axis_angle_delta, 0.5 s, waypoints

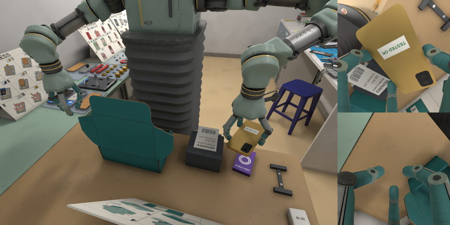R 424 -250 175, 1 0 -100, -17 99 -1, 36, tips 0 -26 146, 22 13 147, -22 13 146. L 355 360 134, -2 3 -100, 41 91 2, 83, tips 0 59 146, 37 -26 147, -37 -26 147. Base. Camera 826 277 555, -75 -26 -61, -30 95 -4

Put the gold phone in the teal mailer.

right position: 0.0 -0.1 0.1; gripper: 3.6; thumb: 0.0 0.0 0.0; index: 0.0 0.0 0.0; middle: 0.0 0.0 0.0
left position: -5.3 -19.4 0.1; rotation: 0.01 0.11 -0.99 32.9; gripper: 6.8; thumb: 0.0 -0.6 0.0; index: 0.1 0.3 0.0; middle: -0.1 0.3 0.0
base: 0.0 0.0 0.0
